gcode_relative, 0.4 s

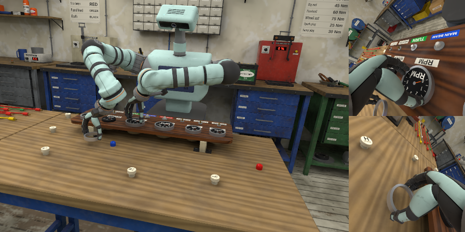R 558 -226 39, 0 0 -100, -35 -94 0, 58, tips 12 5 105, 20 75 106, 6 75 105. L 434 -106 80, 0 -2 -100, 52 86 -2, 61, tips 13 -3 104, 20 -77 105, 6 -76 104. Base. Camera 1295 215 390, -94 -17 -30, -20 98 6

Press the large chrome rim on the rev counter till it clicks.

T1 G91 G1 X0.7 Y-0.2 Z-0.5 A0.0 B0.0 C0.0 S43.0
T2 G91 G1 X-1.2 Y0.1 Z7.4 A0.0 B0.0 C0.0 S58.9
T2 M100 (thumb) 0.2 -0.9 -0.1
